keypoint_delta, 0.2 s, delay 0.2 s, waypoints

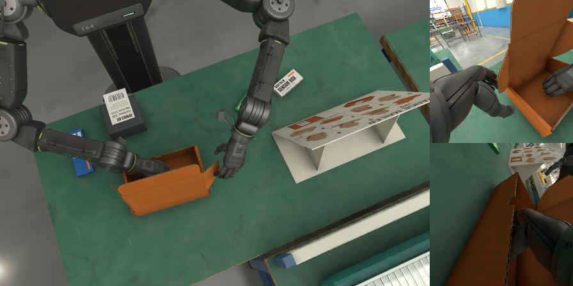R -181 1111 239, 6 96 -27, 99 -4 9, 40, tips 12 12 104, 17 64 106, 3 65 105, -10 66 102, -23 67 92. L 10 981 254, -49 87 -2, -3 1 100, 50, tips 12 -9 104, 16 -73 105, 3 -70 105, -10 -71 102, -24 -72 92. Base. Camera 1927, 0 95 30, 100 0 0

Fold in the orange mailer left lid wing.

R498518498500499503491502502t509503500i502505501m500500500r500500500l500500500 L445502497499500498497500506t500500500i501503500m500501500r500500500 B500500501
